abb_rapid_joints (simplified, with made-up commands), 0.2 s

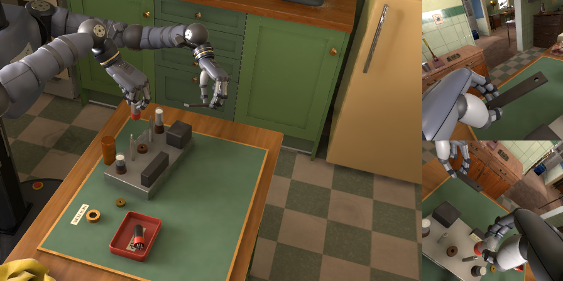R joints 128 39 -101 107 -94 85 -105, 526 -144 255, 0 -1 -100, 99 -15 0, 18, tips 15 30 124, 25 62 126, 5 63 125, -10 43 56, -22 42 51. L joints 79 13 -47 59 76 -61 11, 716 -16 198, -1 -52 -86, -86 45 -26, 15, tips 15 -32 124, 24 -62 126, 6 -63 125, -10 -43 55, -22 -42 51. Torso joints 612. Camera 881 -1162 1073, -10 74 -66, 98 19 7
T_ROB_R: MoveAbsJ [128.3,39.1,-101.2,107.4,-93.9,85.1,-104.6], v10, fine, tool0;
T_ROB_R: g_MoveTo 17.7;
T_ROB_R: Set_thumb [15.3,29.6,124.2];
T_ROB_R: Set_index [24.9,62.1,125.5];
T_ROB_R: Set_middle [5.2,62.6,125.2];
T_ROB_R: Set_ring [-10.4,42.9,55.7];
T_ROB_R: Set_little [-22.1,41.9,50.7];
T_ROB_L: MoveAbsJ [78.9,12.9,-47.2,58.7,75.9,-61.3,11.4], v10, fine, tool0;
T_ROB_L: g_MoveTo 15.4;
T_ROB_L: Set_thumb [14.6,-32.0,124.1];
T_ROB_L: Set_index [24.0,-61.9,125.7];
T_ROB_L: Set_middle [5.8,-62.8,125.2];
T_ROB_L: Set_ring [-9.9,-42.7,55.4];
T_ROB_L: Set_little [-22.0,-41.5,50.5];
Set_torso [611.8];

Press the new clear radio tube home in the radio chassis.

T_ROB_R: MoveAbsJ [124.2,39.1,-100.5,108.5,-95.8,79.0,-110.0], v200, fine, tool0;
T_ROB_R: g_MoveTo 2.8;
T_ROB_R: Set_thumb [17.3,52.9,115.6];
T_ROB_R: Set_index [22.1,48.8,120.8];
T_ROB_R: Set_middle [5.2,51.1,120.3];
T_ROB_R: Set_ring [-10.6,43.2,55.6];
T_ROB_R: Set_little [-21.7,41.9,50.7];
T_ROB_L: MoveAbsJ [79.0,12.8,-47.2,58.6,75.9,-61.3,11.4], v10, fine, tool0;
T_ROB_L: g_MoveTo 0.3;
T_ROB_L: Set_thumb [17.1,-48.0,119.1];
T_ROB_L: Set_index [22.2,-52.5,122.7];
T_ROB_L: Set_middle [6.1,-55.6,122.2];
T_ROB_L: Set_ring [-10.1,-42.1,55.9];
T_ROB_L: Set_little [-21.7,-41.5,50.4];
